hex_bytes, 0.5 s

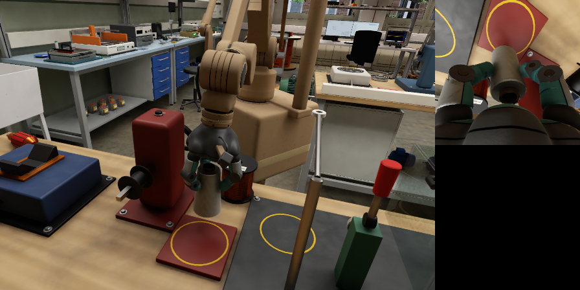R -4 318 475, -9 99 -7, -94 -6 32, 46, tips 0 -34 119, 28 16 119, -29 17 119. Camera 459, 2 45 89, 100 -5 0

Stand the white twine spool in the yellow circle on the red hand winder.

A317BC9107DA7F394AC33800800800800800800800800800
